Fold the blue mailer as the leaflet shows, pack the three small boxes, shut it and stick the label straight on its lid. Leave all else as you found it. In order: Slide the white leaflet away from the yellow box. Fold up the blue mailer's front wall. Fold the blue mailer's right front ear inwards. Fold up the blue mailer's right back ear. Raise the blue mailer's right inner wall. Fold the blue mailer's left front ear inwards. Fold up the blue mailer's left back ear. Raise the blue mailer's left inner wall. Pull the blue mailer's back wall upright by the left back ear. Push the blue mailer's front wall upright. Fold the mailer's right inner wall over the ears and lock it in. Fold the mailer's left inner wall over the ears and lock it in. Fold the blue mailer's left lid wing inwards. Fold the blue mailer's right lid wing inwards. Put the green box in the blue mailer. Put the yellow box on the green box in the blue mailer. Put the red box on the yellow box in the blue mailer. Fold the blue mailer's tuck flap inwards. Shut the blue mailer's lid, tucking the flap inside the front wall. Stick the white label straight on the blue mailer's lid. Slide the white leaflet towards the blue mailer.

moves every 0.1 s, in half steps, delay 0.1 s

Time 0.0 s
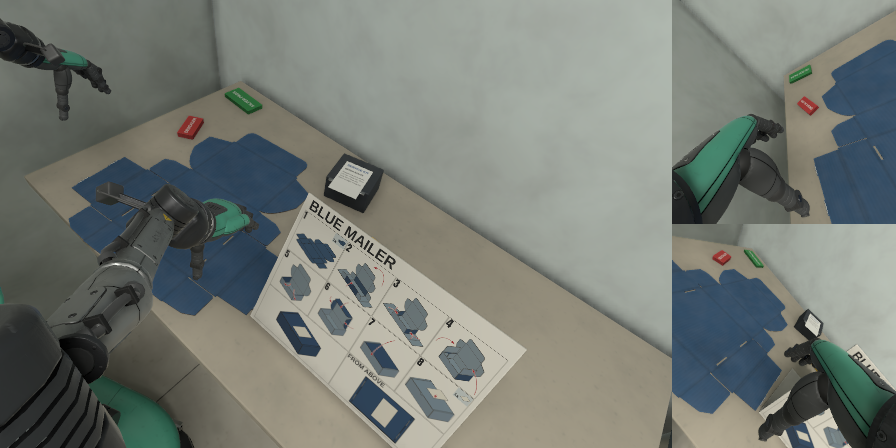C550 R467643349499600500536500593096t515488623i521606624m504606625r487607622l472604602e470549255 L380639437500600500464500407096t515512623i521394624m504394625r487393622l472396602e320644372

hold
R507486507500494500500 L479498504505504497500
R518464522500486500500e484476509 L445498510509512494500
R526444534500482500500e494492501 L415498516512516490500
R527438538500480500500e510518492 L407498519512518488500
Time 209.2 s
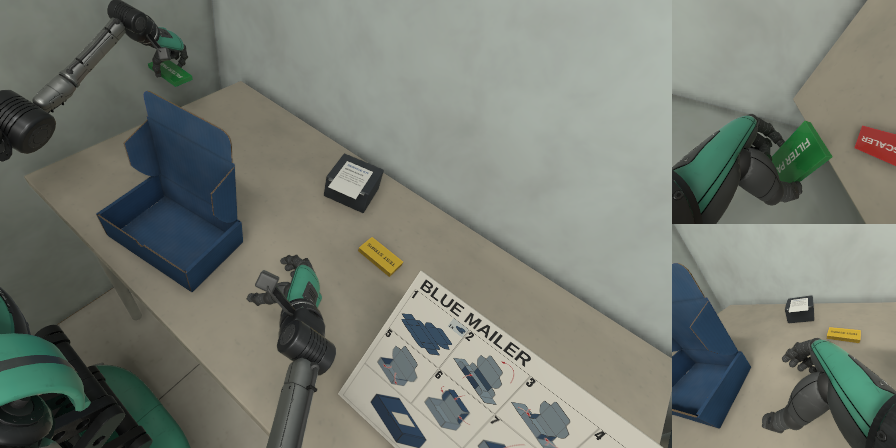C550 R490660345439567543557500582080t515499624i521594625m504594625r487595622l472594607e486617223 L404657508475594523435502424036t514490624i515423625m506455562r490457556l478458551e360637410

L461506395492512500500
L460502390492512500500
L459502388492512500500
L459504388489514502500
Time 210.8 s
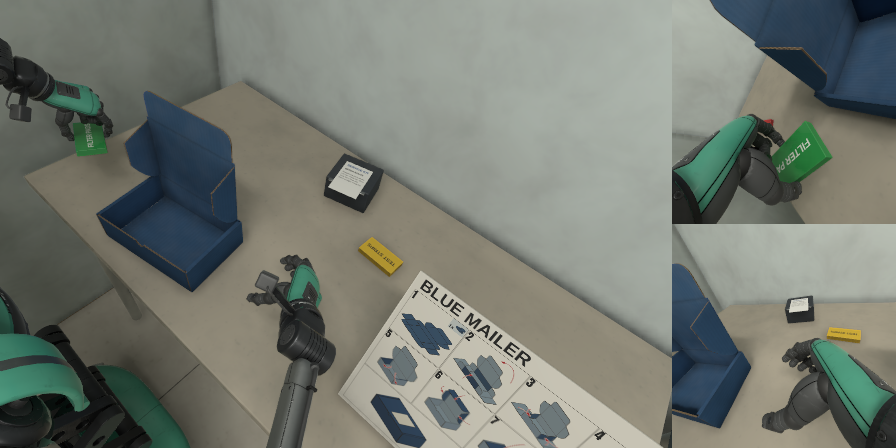C550 R490660345439567543557500582080t515499624i521594625m504594625r487595622l472594607e486617223 L383652424486597517409494459036t514490624i515423625m506455562r490457556l478458551e305656391

L551440426502532490500e517468536
L558432430502534488500
L564430433503534486500
L566428435503534486500
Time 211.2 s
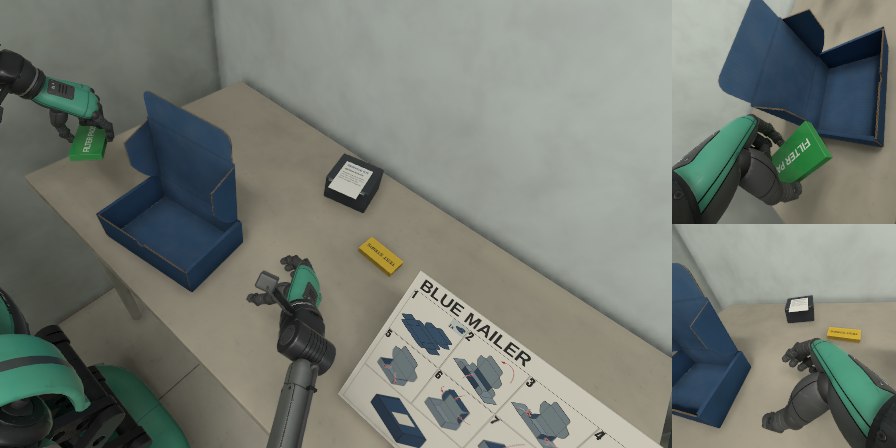C550 R490660345439567543557500582080t515499624i521594625m504594625r487595622l472594607e486617223 L393642411495598522402500478036t514490624i515423625m506455562r490457556l478458551e308651396

L566436435503534486500
L563442437502534488500
L562460443504534491500
R500500500 L561478449506534491500
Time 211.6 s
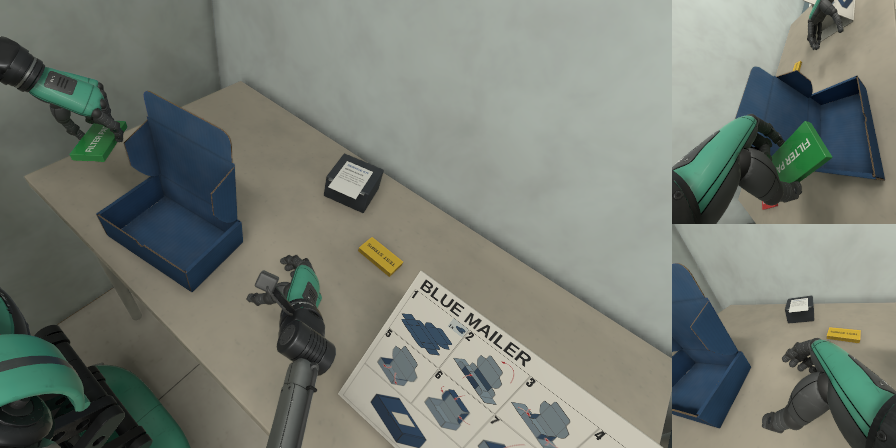C550 R490660345439567543557500582080t515499624i521594625m504594625r487595622l472594607e486617223 L408629397509597524400508504036t514490624i515423625m506455562r490457556l478458551e323643407

L555506456505532493500
L552526463505530497500
L549552469506530499500
L546572474506530501500
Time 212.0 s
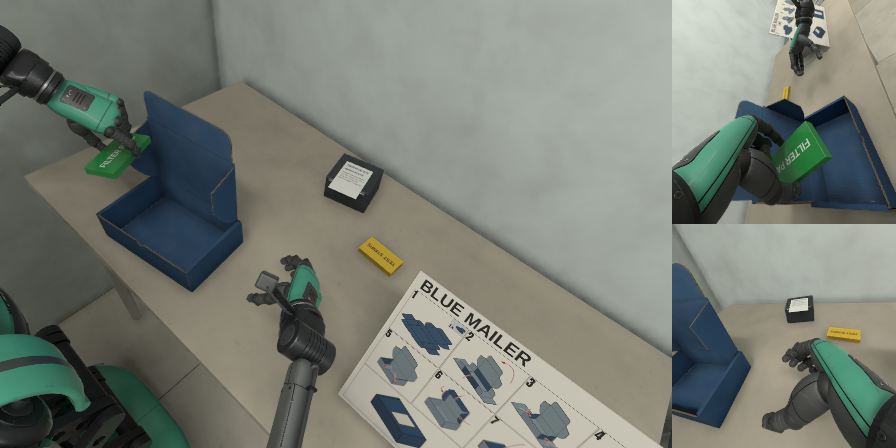C550 R490660345439567543557500582080t515499624i521594625m504594625r487595622l472594607e486617223 L419633390517595526404510526036t514490624i515423625m506455562r490457556l478458551e332647408

L541590479507528503500
L540600485507528505500
L540608485509528506500
L537608487507526505500
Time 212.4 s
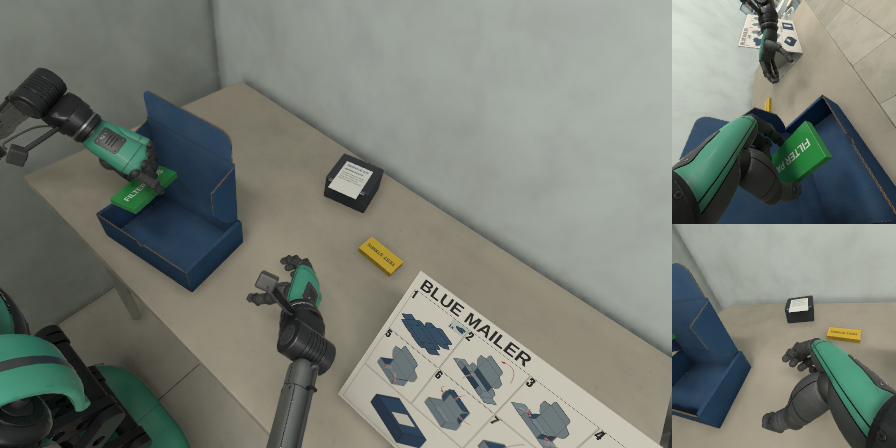C550 R490660345439567543557500582080t515499624i521594625m504594625r487595622l472594607e486617223 L428653386518594527411504545036t514490624i515423625m506455562r490457556l478458551e332655404

L526574491506518503500
L511532496
hold
hold
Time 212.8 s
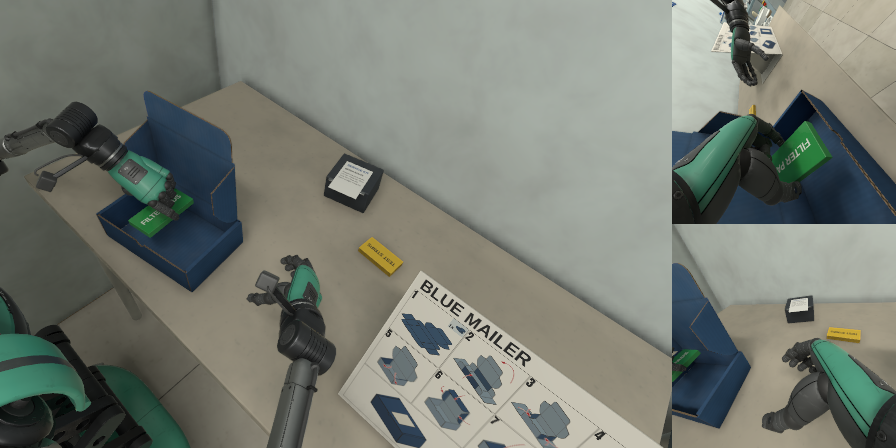C550 R490660345439567543557500582080t515499624i521594625m504594625r487595622l472594607e486617223 L431663385519594528415501552036t514490624i515423625m506455562r490457556l478458551e332658402

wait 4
L498498500
hold
hold
L503514507
L508530514
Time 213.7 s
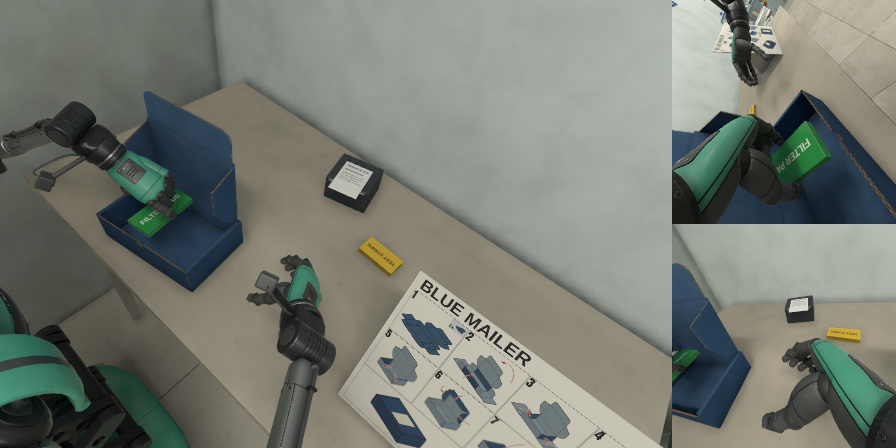C550 R490660345439567543557500582080t515499624i521594625m504594625r487595622l472594607e486617223 L431662385519594528415502552036t514490624i515423625m506455562r490457556l478458551e331658402

L507542516
L508542514
L504544509
L503544507
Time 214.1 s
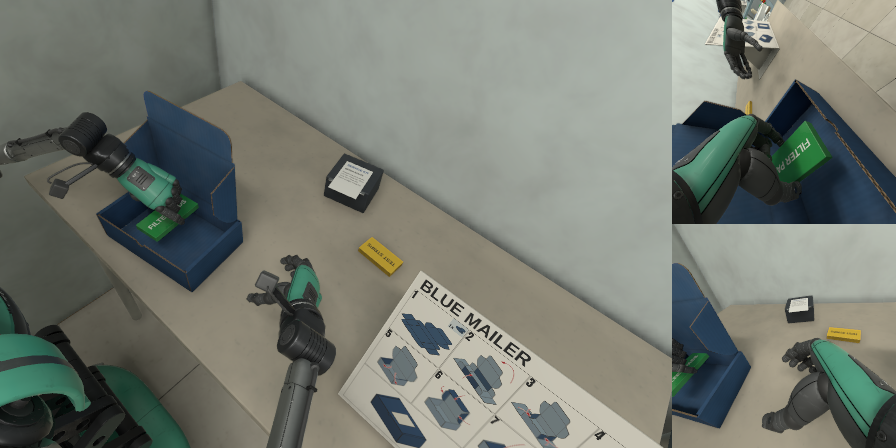C550 R490660345439567543557500582080t515499624i521594625m504594625r487595622l472594607e486617223 L433671388519594528415502552036t514490624i515423625m506455562r490457556l478458551e329660400

L501546504
L501544504
L502544502
L502538502
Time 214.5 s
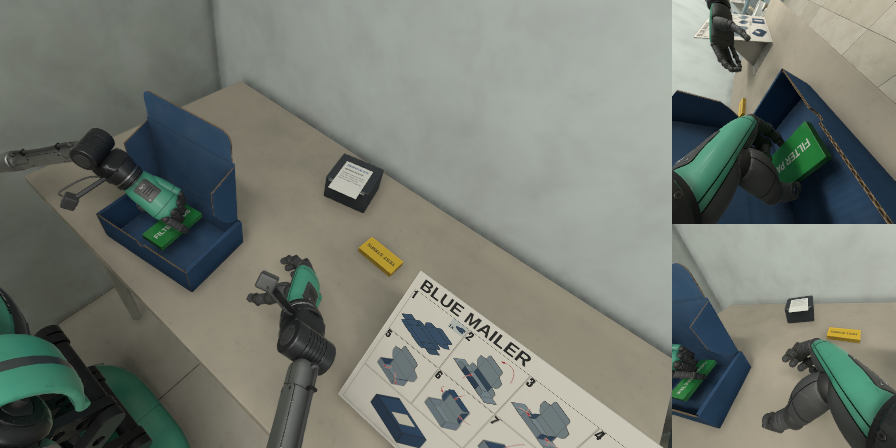C550 R490660345439567543557500582080t515499624i521594625m504594625r487595622l472594607e486617223 L433680389519594528415502552036t514490624i515423625m506455562r490457556l478458551e326662398

L500532500
L500526500
L500520500
L500514500
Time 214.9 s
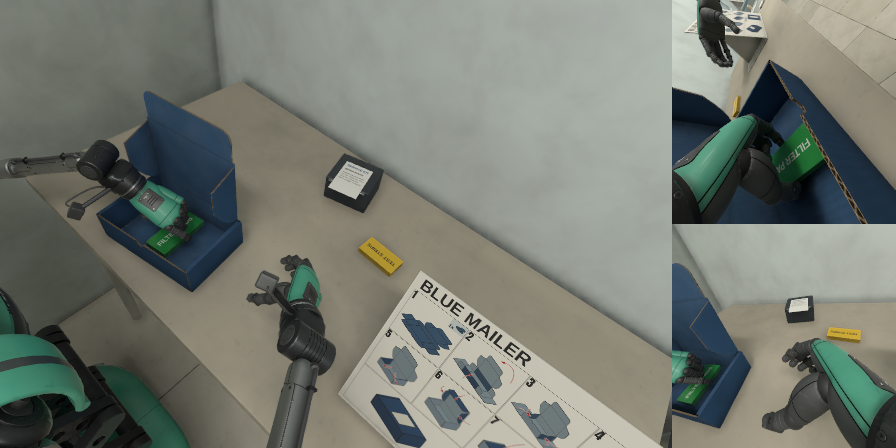C550 R490660345439567543557500582080t515499624i521594625m504594625r487595622l472594607e486617223 L433687389519594528415502552036t514490624i515423625m506455562r490457556l478458551e325664396

L498508500
hold
hold
hold
Lt500493500i501506500
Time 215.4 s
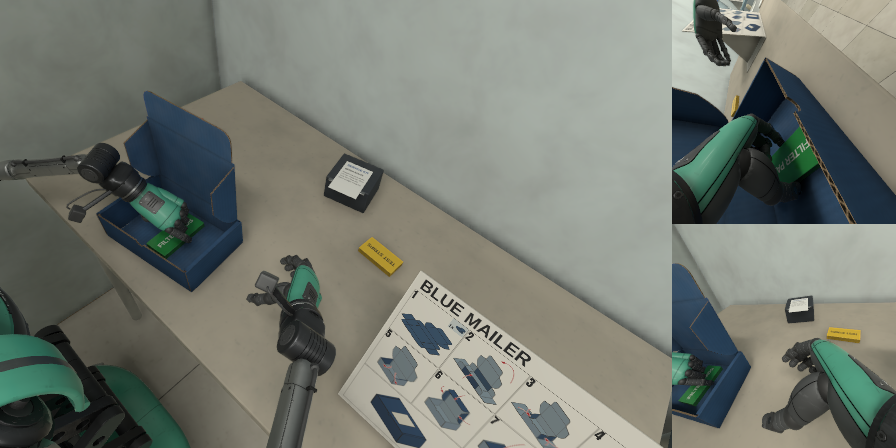C550 R490660345439567543557500582080t515499624i521594625m504594625r487595622l472594607e486617223 L433688389519594528415502552036t513490624i515423625m506455562r490457556l478458551e324664396

Lt501500500i500500501
Lt500501500i500499500
Lt500501500i500499500
Lt500502500i500498500
Lt500503500i500497500
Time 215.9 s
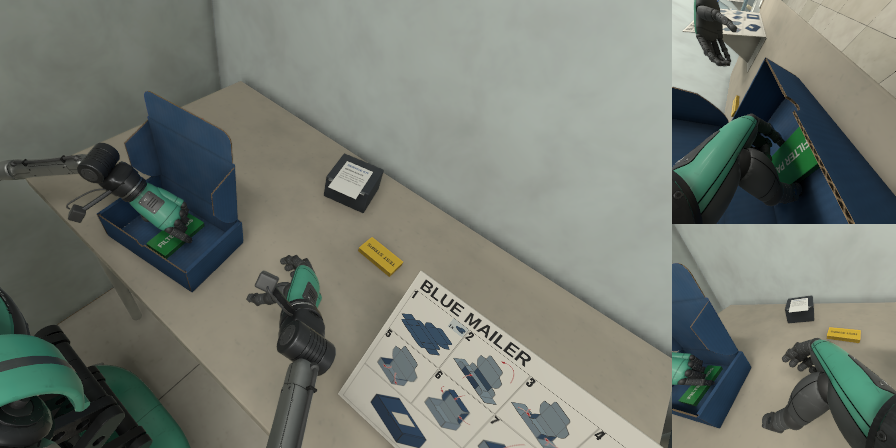C550 R490660345439567543557500582080t515499624i521594625m504594625r487595622l472594607e486617223 L433688389519594528415502552039t513492624i515421626m506455562r490457556l478458551e324664396

Lt501508500i500489500m500501504r500502504l501502502
Lt502507500i501487499m500501506r500501503l500501503
Lt503506500i501489499m500500507r500502507l501502506
Li500497500m500500506r500500504
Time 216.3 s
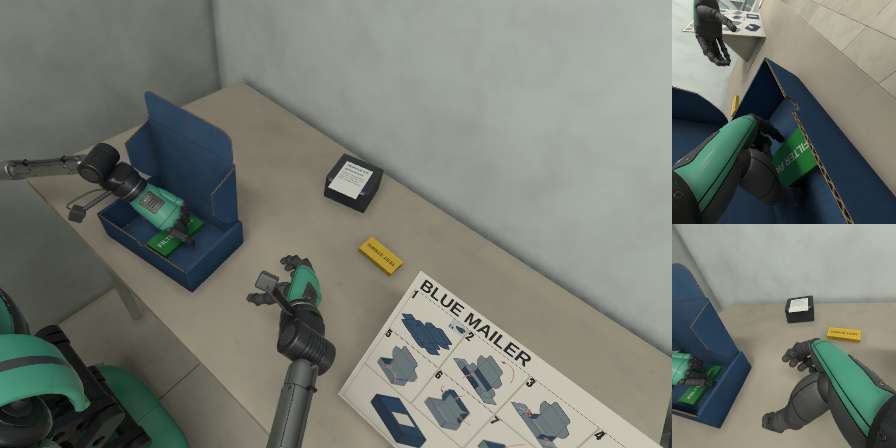C550 R490660345439567543557500582080t515499624i521594625m504594625r487595622l472594607e486617223 L433688389519594528415502552050t513498624i515409625m506456567r490458559l478460554e324664396

Lt503502500i500502500m500500505r500500504l500500503
Lt503501500i500504500m500500504r500500502l500500502
Lt503500500m500500502r500500502
Lt503499500
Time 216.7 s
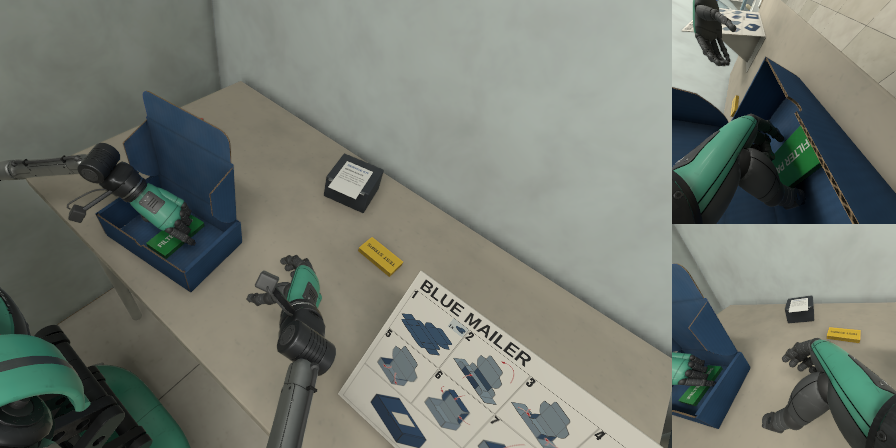C550 R490660345439567543557499582080t515499624i521594625m504594625r487595622l472594607e486617223 L433688389519594528415501552052t515501624i515411625m506456574r490459564l478461558e324664396

Lr500501501l501500501
Lt503498500r500501501
Lt502497500
hold
R506500503498500498500t500502500i500498500m500498500r500498500l499500500 L500496500t502498501i500499501
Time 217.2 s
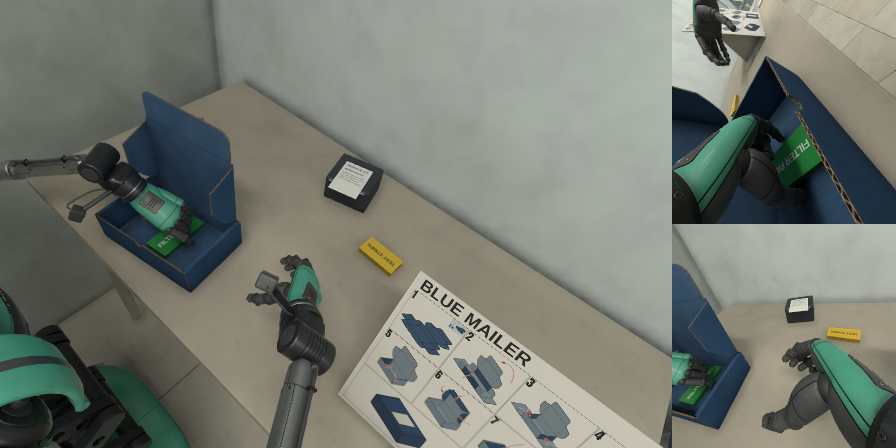C550 R490660345439567543557499582080t515499624i521594625m504594625r487595622l472594607e486617223 L433688389519594529415501552051t516500624i515411625m506456574r490460566l479461559e324664396

R531506520492502490500t500506501i500497501m500499500l499500500 L500476498i500499500
R564512539483506480500t500502500i500498500m500498500l500501500 L500452498t501499501
R584516549481508474500 L500436498t498499500
R588516552479508473500 L500432498t498498499
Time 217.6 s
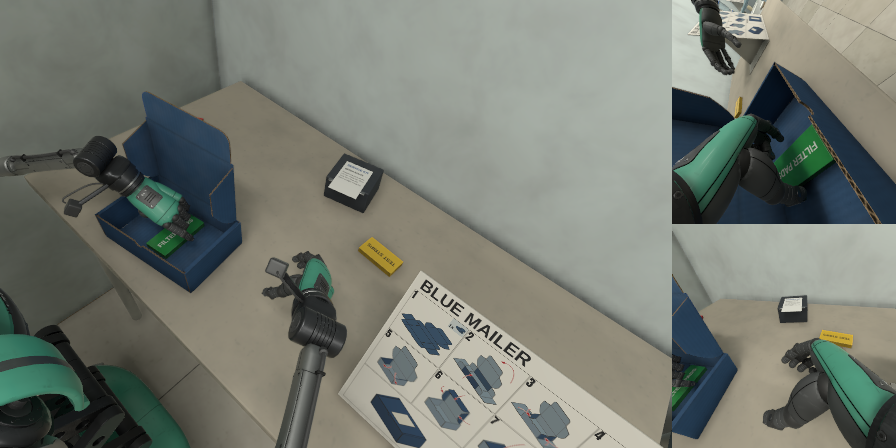C550 R501662351448576538559500581075t515502625i521592626m504592625r487593622l472594607e490630231 L433680389519594528415502552050t517498625i515410625m506456574r490460566l479461559e326662398

R586516551479508473500t500499500 L497434493
R584516551477508471500e527542593 L492438486
R584516551477506471500 L486444477
R583516553477506471500 L479448470
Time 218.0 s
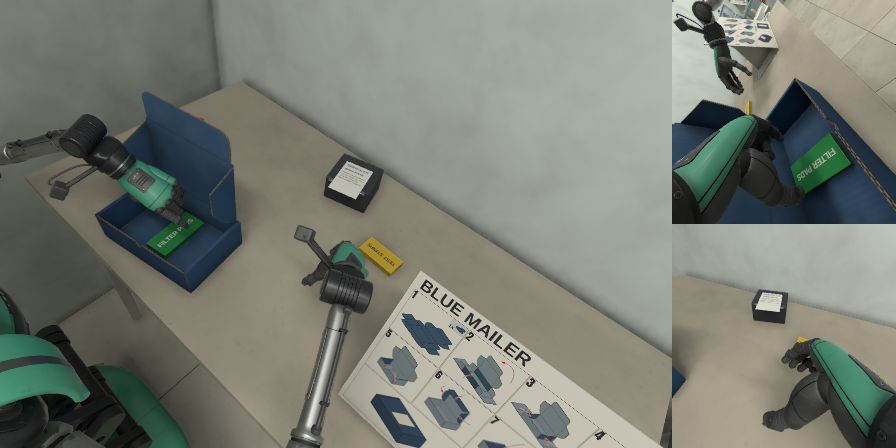C550 R516666360462588529562501578076t515501625i521592625m504592625r487593622l472594607e494640244 L432669387519594528415502552048t515496624i515410625m506456574r490460566l479461559e329660400

R583518553479506471500 L468452467
R584518551479508470500 L456456475500502500500e481486502
R584518551479508470500 L438460492498506502500e452480497
R583518553477506471500 L422462511496508501500e424468491
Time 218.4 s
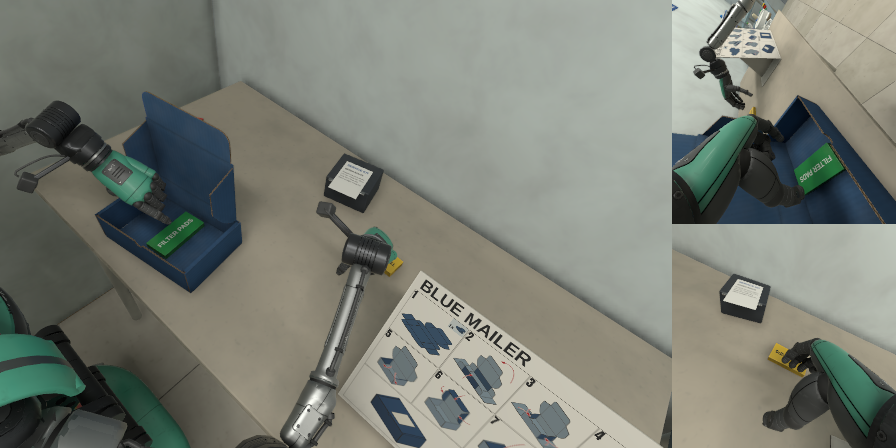C550 R534670370481597516566500575076t515501625i521592625m504592625r487593622l472595607e497642264 L425660382520594528415502553048t515496624i515410625m506456574r490460566l479461559e328657402

R583520553477506471500 L406462531494508501500e396456480
R578520550479506471500 L398464541494510501500e388456466
R551510530488504479500 L399466548496510501500e409478454
L407470549495510503500e444508454
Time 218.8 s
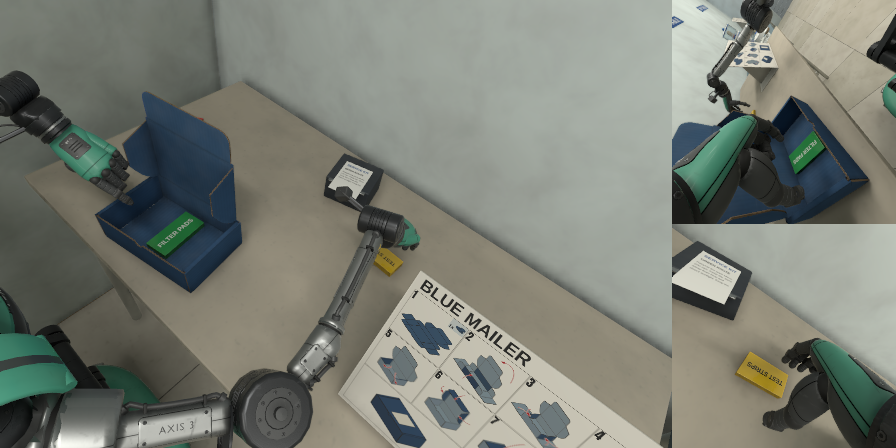C550 R551674381500600501569499572076t515501625i521592625m504592625r487593622l472595607e496638287 L404652389521595524419503558048t515496624i515410625m506456574r490460566l479461559e305649395

R506498499 L420476556
L434482565
L453492574
L469500584500496502500
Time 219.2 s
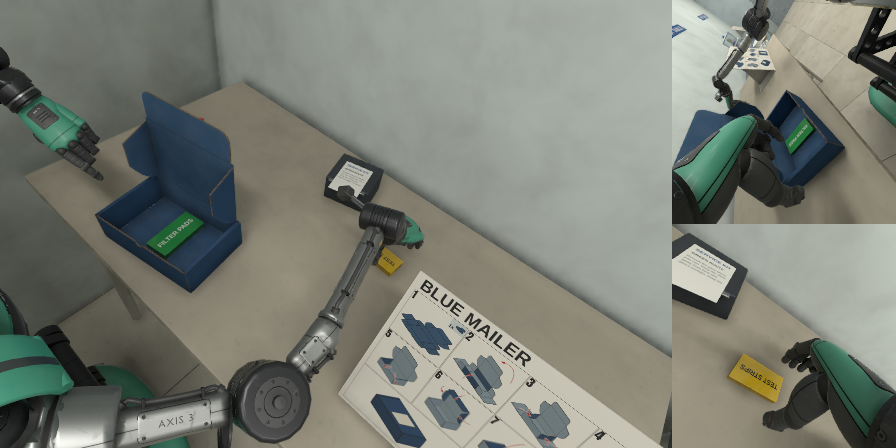C550 R552674380501600501569498572076t515501625i521592625m504592625r487593622l472595607e496638287 L391648399521595522420504560048t515496624i515410625m506456574r490460566l479461559e302654390

L488510591500492502500
L504516596500488502500
L519522603502484500500
L528528607504482501500
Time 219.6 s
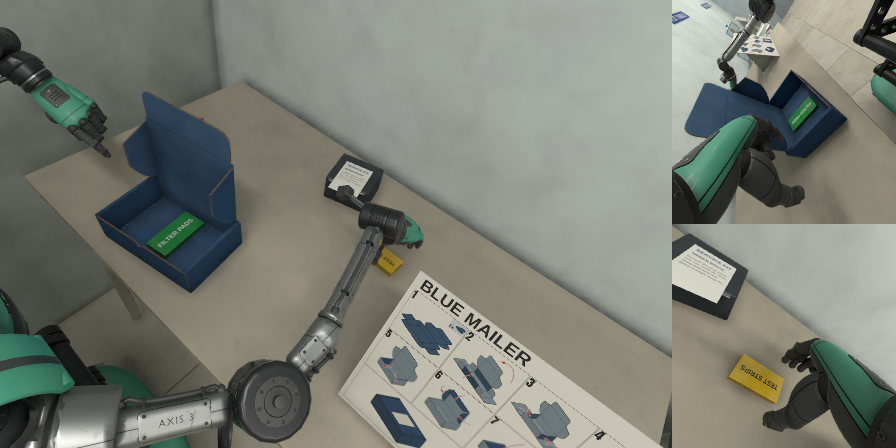C550 R552674380501600501569498572076t515501625i521592625m504592625r487593622l472595607e496638287 L389650417519596522417504556048t515496624i515410625m506456574r490460566l479461559e302652391

L534530610504480501500
L534530610504480499500
L535530611504480499500
L535532611504482499500
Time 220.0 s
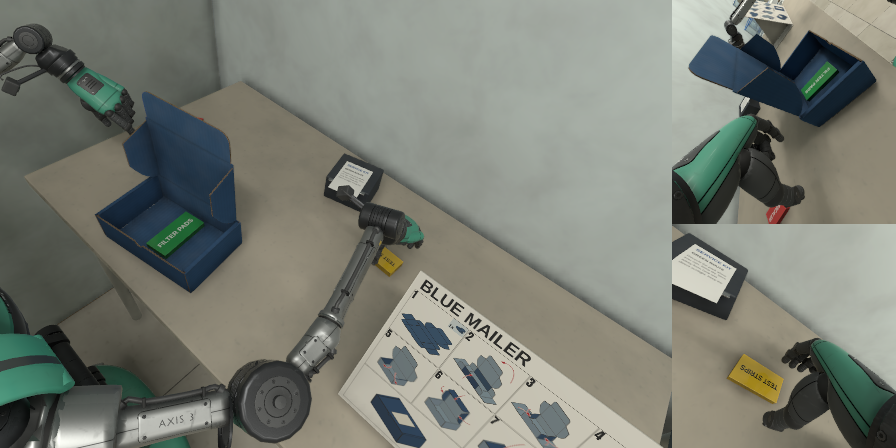C550 R552674380501600501569498572076t515501625i521592625m504592625r487593622l472595607e496638287 L397657442515595526410503544048t515496624i515410625m506456574r490460566l479461559e309647399

L535532611504482499500
L535532611506482499500
L537530611506480499500
L538530609506480499500
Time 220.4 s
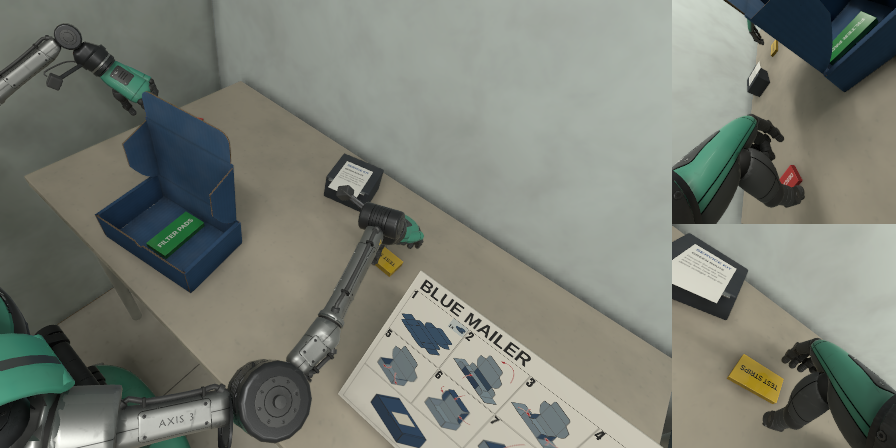C550 R552674381501600501569498572076t515501625i521592625m504592625r487593622l472595607e496638287 L403662461512595529406502534048t515496624i515410625m506456574r490460566l479461559e320648403

L538530609504482499500
L536530609504482499500
L535528605504482499500
L532526598506482501500
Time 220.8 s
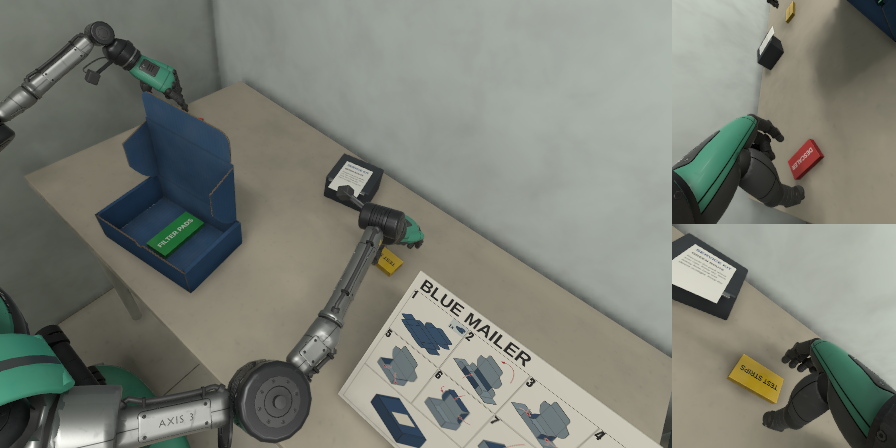C550 R552674381501600501569498572076t515501625i521592625m504592625r487593622l472595607e496638287 L410668483509595531402502522048t515496624i515410625m506456574r490460566l479461559e337646409

L523518570506488501500
L512508533
hold
hold
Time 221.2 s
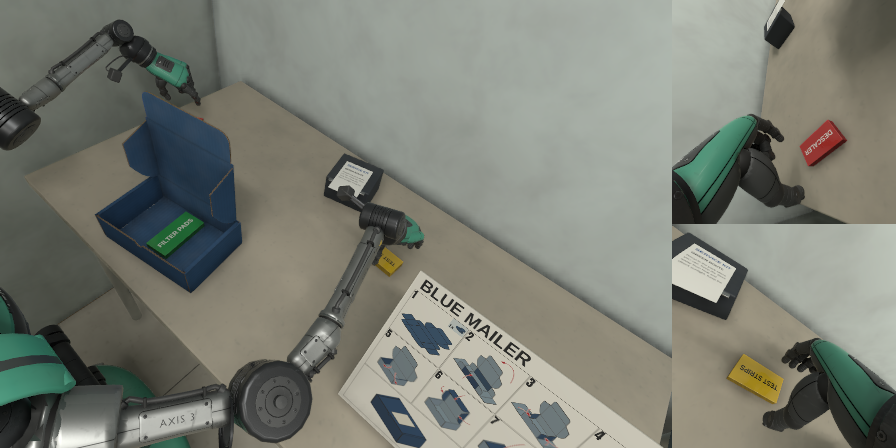C550 R552674380501600501569498572076t515501625i521592625m504592625r487593622l472595607e496638287 L414672495507594533401502516048t515496624i515410625m506456574r490460566l479461559e352637411

hold
R497516514t500503500i500497500m500497500r500497500l500499500 L512518488t500495500i500505500
R495530526500498500500t500504500i500495500m500495500r500495500l500494502 L521536478500502500500t500493500i500507500
R492540533t500504500i500495500m500495500r500495500l500492502 L522548472500504500500t500493500i500506500
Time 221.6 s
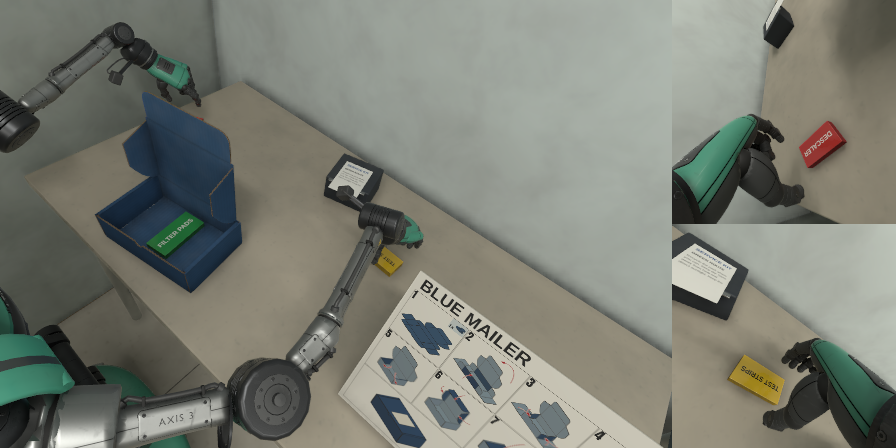C550 R552676382501600502569498572072t515503625i521590625m504590625r487591622l472593608e496638288 L415674493507594534401502516044t515494624i515413625m506456574r490460566l479461559e352638411

R495538527500498500500t500504500i500495500m500495500r500495500 L519546477500504500500t500498500i500502500
R494536519t500504500i500496500m500495500r500495500 L514542482500504500500t500491500i500510500m500500499r500500499l500500499
R496534511t500504500i500497500 L509538487t500499500i500503500m500500501r500500501l500501500
R499534504t500502500m500499500 L503534493t500493500i500508500m500501500r500501500l500501500
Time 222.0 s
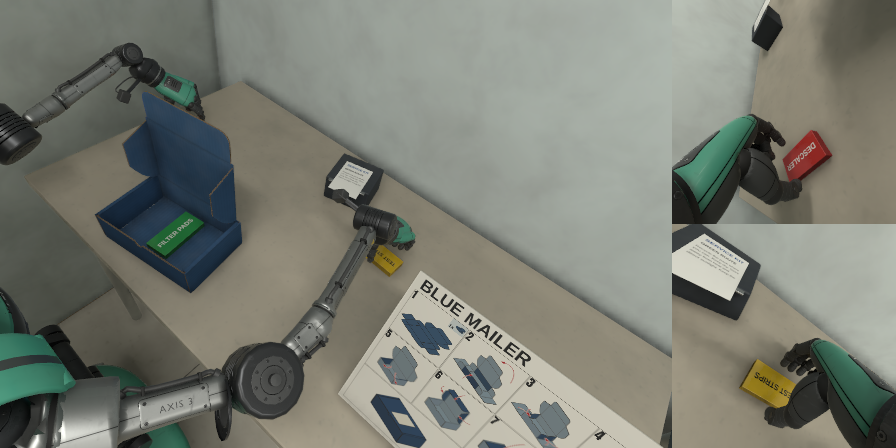C550 R551683387501600501568498573061t515508625i521584625m504584625r487584622l472586609e493640294 L419683489507594534402501518032t515486624i515422625m506456574r490460565l479461559e351645409

R500532502t500511499i500493499m500497499 L501534496t500502500i500497500m500500501r500500501l500500501
R500522498t500502500i500499500m500499500 L500520500
Rt500499500i500502500m500501500
L498498500
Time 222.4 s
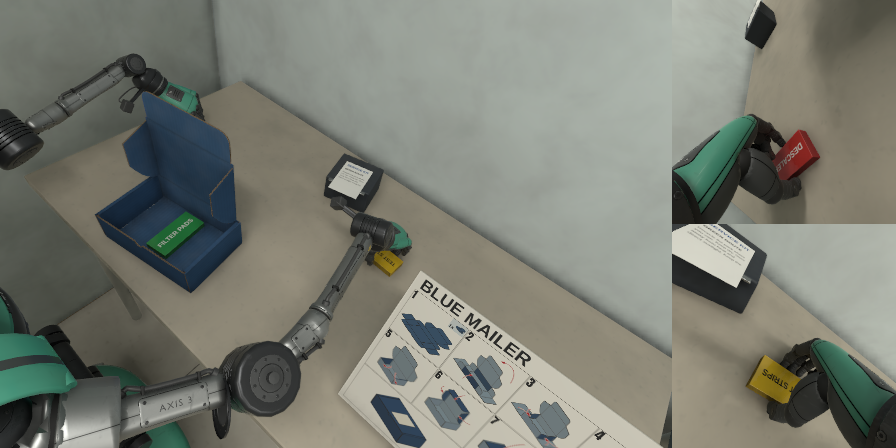C550 R550689388501600501568498573052t515514624i521581625m504582625r487584622l472586609e492642295 L419688489508594533402501518033t515487624i515420625m506456575r490460566l478461560e351647408

Rt500497500
hold
hold
Rt500503500i500497500m500497500r500497500l500498500 Lt500497500i500503500
Rt500505500i500495500m500495500r500495500l500496500 Lt500495500i500505500
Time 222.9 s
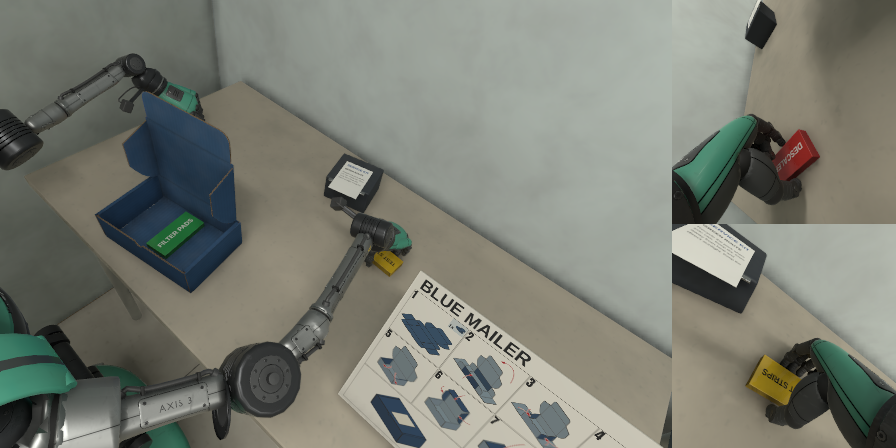C550 R550689387501600501568498573058t515510624i521583625m504583625r487583622l472586609e492642295 L419688489508594534402501518034t515487624i515420625m506456575r490460566l478461560e351647408

Rt500505500i500495500r500495500l500496500 Lt500495500
Rt500505500i500495500m500495500r500495500l500496500 Lt500496500i500505500
Rt500504500i500495500m500495500r500495500l500496500 Lt500496500i500504500
Rt500499500i500500501m500495500r500495500l500496500 Lt500501500i500501500
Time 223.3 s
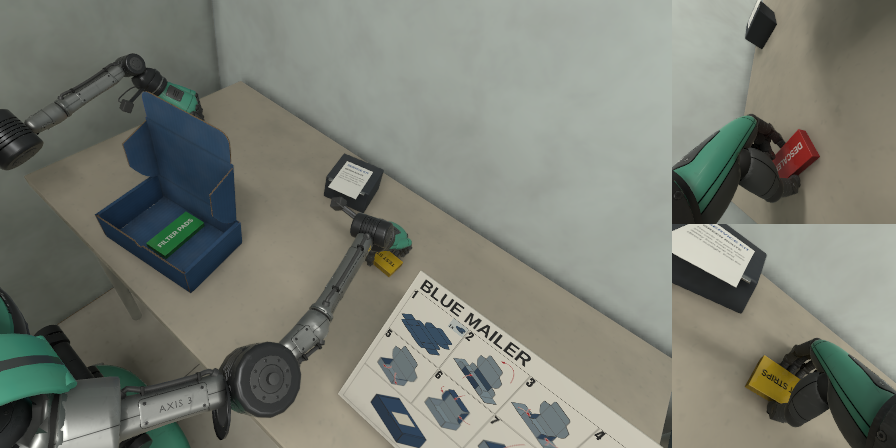C550 R550689387501600501568498573048t515515624i521577625m504577625r487577622l472580609e492642295 L419688489508594534402501518027t515483624i515425625m506456575r490460566l478461560e351647408

Rt500503500i500499500m499500500r500499500l500495500 Lt500496500i500504500m500500499r500500499l500500499
Rt500509499i500497499r500499500 L500500500t500491499i501509499m500500497r500500497l501500497
Rt500514498i500495499m500500499 Lt500489498i501511498
Rm500498499 Lm500500497r500500497l501499497
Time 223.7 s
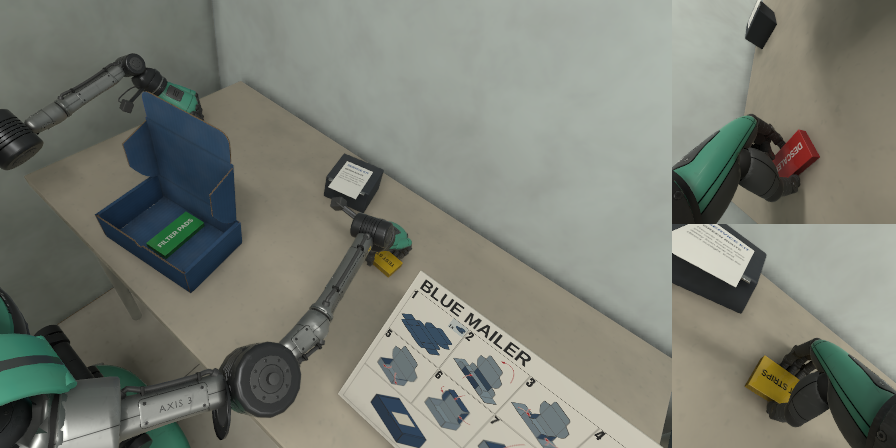C550 R550689387501600501568498573046t515516624i521577625m504577625r487576622l472575609e492642295 L419688489508594534402501518025t515481624i515426625m506456572r490460564l479461557e351647408

Rt500512498i500493499m501495499l500498500 Lt501488498i501512498m500500497r500500497l501499497
Rr500498499 Li501511498m500500497r500500497
Lm500500497r500500497l500500498
hold
Lm500500497r500499497l500500498
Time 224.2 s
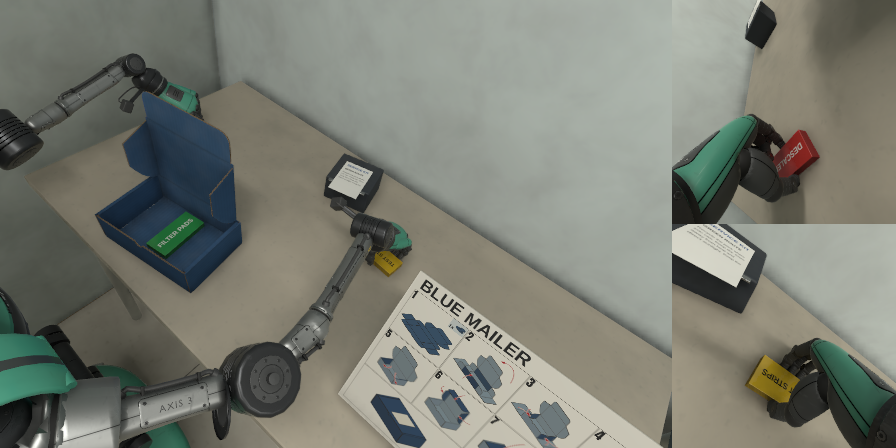C550 R550689387501600501568498573045t516516624i521576625m504576625r487576621l472573609e492642295 L419688489508594534402501518025t515481624i515427625m506456568r490460560l479460554e351647408

hold
Lm500500497r500499498l500499498
hold
hold
Lm500499498r499499499l500499499
R498498500
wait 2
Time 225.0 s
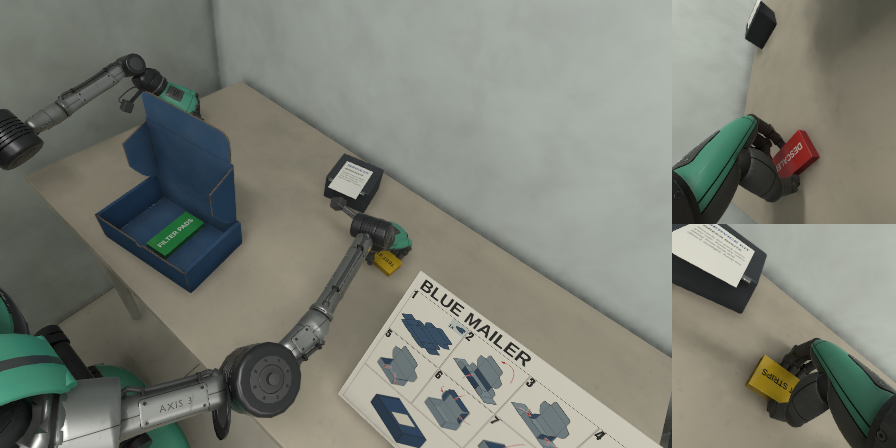C550 R550689387501600501568498573045t516516624i521576625m504576625r487576621l472573609e492642294 L419688489508594534402501518025t515481624i515427625m506455563r490458556l478458551e351647408

Rt499512499
R500498500
hold
R500482500 L500484500
R500456500 L500460500
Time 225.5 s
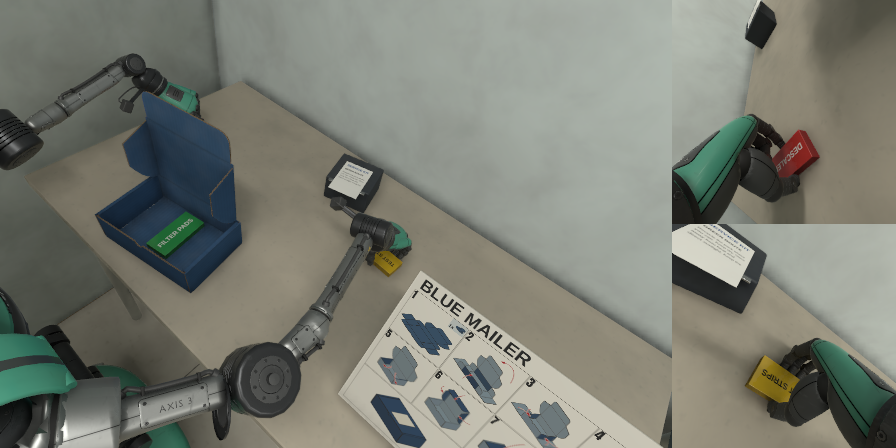C550 R550689387501600501568498573045t515516625i521576625m504576625r487576621l472573609e492642294 L419688489508594534402501518025t515481624i515427625m506455562r490458556l478458551e351647408

R494436497 L499438496
R485432493500498500500 L494434489500498500500
R468442486500496500500 L488442475500494500500
R447454478500492502500e518496449 L480454457500490500500e434518495
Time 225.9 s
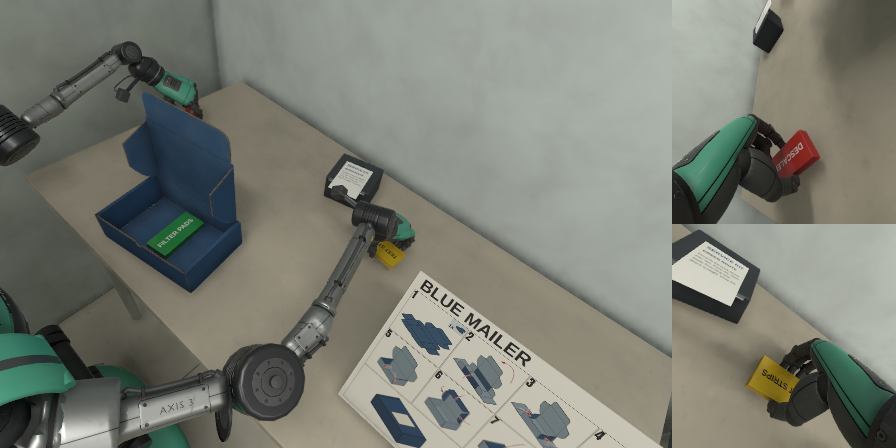C550 R549679387501600502568498573045t515516625i521576625m504576625r487576621l472573609e493640293 L418679488507594534402501518025t515481624i515427625m506455562r490458556l478458551e349645409

R425468467500490502500 L469464437498486500500
R408476460500488502500 L459472419498484500500
R399480456502486502500 L453476407498480500500
R395482455501486504500 L452482403498480500500
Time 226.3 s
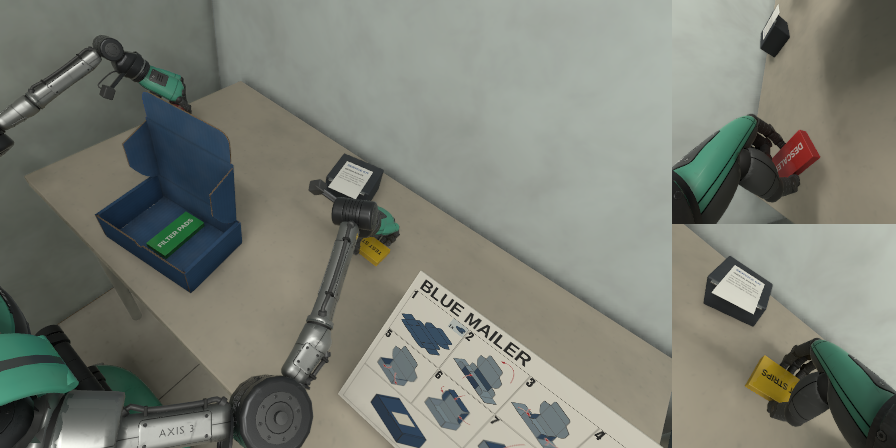C550 R533671380501600502562498578045t515516625i521576625m504576625r487576621l472573609e497641277 L411670475504594534400501507025t515481624i515427625m506455562r490458556l478458551e327651405

R393484455499486504500 L452482403498478500500
R392484457499486504500e503494444 L452482403498478500500
R395484455499486504500 L452480403498478500500
R395484455499486504500 L451480405498480500500e412454460
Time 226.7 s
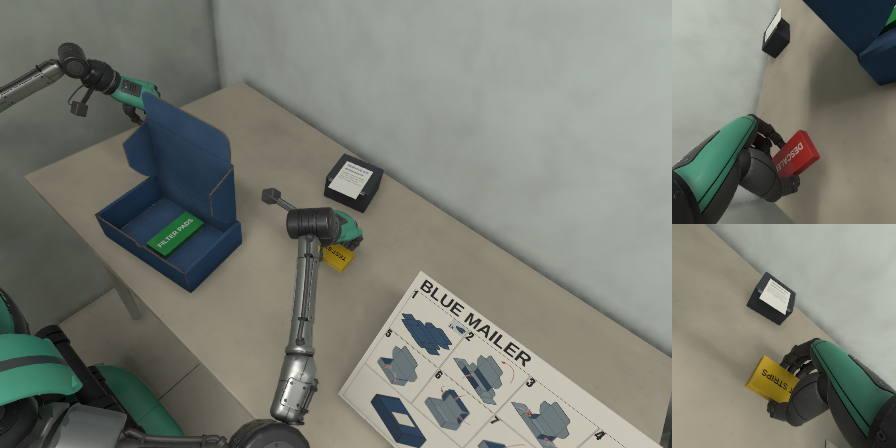C550 R514668372499600503556498583045t515516625i521576625m504576625r487576621l472573609e498641268 L402667458499594535400502493025t515481624i515427625m506455562r490458556l478458551e312649399

R393484455499486504500 L454480403498480502500e424466459
R394484457501486504500 L456482402498480502500e446500455
R394484457501486504500 L456482402498480502500
R394482457499484504500 L451480405500478500500
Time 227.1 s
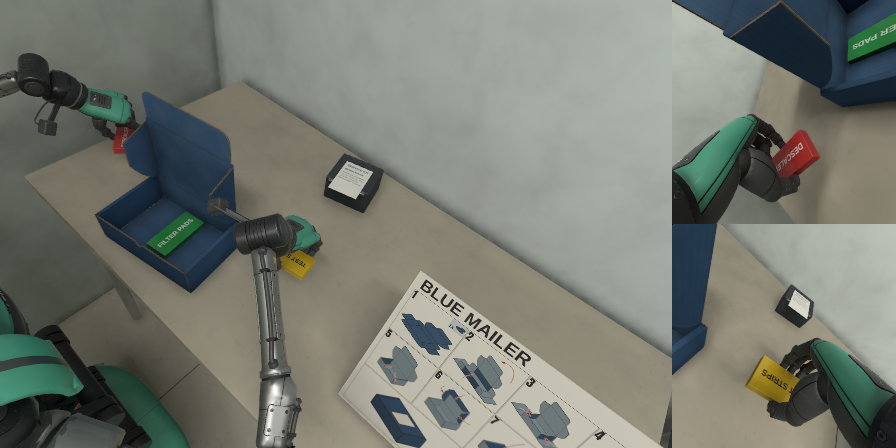C550 R493665363497600503548499588045t515516625i521576625m504576625r487576621l472573609e498640259 L393664438495594534402502479025t515481624i515427625m506455562r490458556l478458551e296643391

R394484459499486504500 L457484426500482500500
R395486463499486504500 L475492462
R399488476499488504500 L491498492498496502500
R402490491500488502500e503506539
